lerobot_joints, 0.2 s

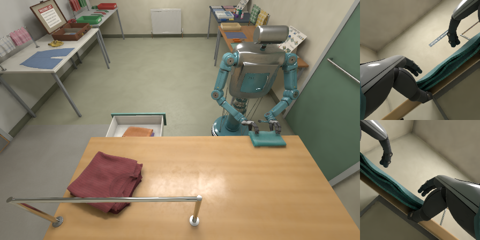R joints 21 16 -54 76 -111 -50 133, 552 -67 813, 92 17 -34, 34 6 94, 61, tips 15 9 125, 21 86 126, 4 85 125. L joints 30 23 -69 78 -97 -60 130, 551 89 813, 93 -16 -34, -34 5 -94, 62, tips 15 -9 124, 21 -85 125, 4 -86 125. Torso joints 279. Base. Camera 1349 -632 1793, -70 -1 -72, 0 100 -1
{"right_j1.pos": 21.4, "right_j2.pos": 15.9, "right_j3.pos": -53.9, "right_j4.pos": 76.5, "right_j5.pos": -111.5, "right_j6.pos": -49.6, "right_j7.pos": 132.6, "right_grip.pos": 64, "right_thumb_x.pos": 15.2, "right_thumb_y.pos": 9.2, "right_thumb_z.pos": 124.6, "right_index_x.pos": 21.2, "right_index_y.pos": 86.2, "right_index_z.pos": 125.6, "right_middle_x.pos": 4.1, "right_middle_y.pos": 85.3, "right_middle_z.pos": 125.2, "left_j1.pos": 29.6, "left_j2.pos": 23.3, "left_j3.pos": -69.1, "left_j4.pos": 78.2, "left_j5.pos": -97.1, "left_j6.pos": -60.1, "left_j7.pos": 130.2, "left_grip.pos": 64, "left_thumb_x.pos": 15.2, "left_thumb_y.pos": -8.6, "left_thumb_z.pos": 124.3, "left_index_x.pos": 20.6, "left_index_y.pos": -84.7, "left_index_z.pos": 125.4, "left_middle_x.pos": 3.9, "left_middle_y.pos": -85.9, "left_middle_z.pos": 125.1, "t1.pos": 278.8, "forward.pos": 0.0, "left.pos": 0.0, "turn_left.pos": 0.0}

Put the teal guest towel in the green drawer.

{"right_j1.pos": 20.5, "right_j2.pos": 16.3, "right_j3.pos": -53.8, "right_j4.pos": 78.0, "right_j5.pos": -111.3, "right_j6.pos": -49.6, "right_j7.pos": 131.7, "right_grip.pos": 55, "right_thumb_x.pos": 15.2, "right_thumb_y.pos": 14.3, "right_thumb_z.pos": 124.6, "right_index_x.pos": 21.2, "right_index_y.pos": 80.2, "right_index_z.pos": 125.6, "right_middle_x.pos": 4.1, "right_middle_y.pos": 78.3, "right_middle_z.pos": 125.2, "left_j1.pos": 28.9, "left_j2.pos": 24.0, "left_j3.pos": -69.0, "left_j4.pos": 80.1, "left_j5.pos": -96.8, "left_j6.pos": -60.1, "left_j7.pos": 129.1, "left_grip.pos": 55, "left_thumb_x.pos": 15.3, "left_thumb_y.pos": -14.6, "left_thumb_z.pos": 124.3, "left_index_x.pos": 20.6, "left_index_y.pos": -77.7, "left_index_z.pos": 125.4, "left_middle_x.pos": 3.8, "left_middle_y.pos": -78.9, "left_middle_z.pos": 125.1, "t1.pos": 278.8, "forward.pos": 0.1, "left.pos": -0.3, "turn_left.pos": 0.0}
